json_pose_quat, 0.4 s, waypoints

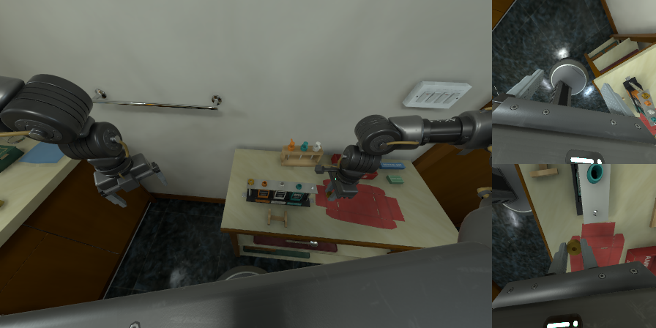R 375 -366 980, 0 -1 -100, 99 -15 0, 25. L 401 260 1103, 0 0 -100, 47 -88 0, 110. Camera 125 -10 1539, 61 -8 -79, -13 -99 0
{"right": {"position": [0.375, -0.366, 0.980], "rotation": [0.002, 0.759, 0.651, -0.002], "gripper": 0.025}, "left": {"position": [0.401, 0.260, 1.103], "rotation": [0.000, 0.970, 0.244, 0.000], "gripper": 0.110}}

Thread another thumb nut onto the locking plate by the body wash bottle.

{"right": {"position": [0.425, -0.347, 0.980], "rotation": [0.004, 0.473, 0.881, -0.001], "gripper": 0.012}, "left": {"position": [0.401, 0.261, 1.103], "rotation": [0.001, 0.970, 0.244, 0.000]}}
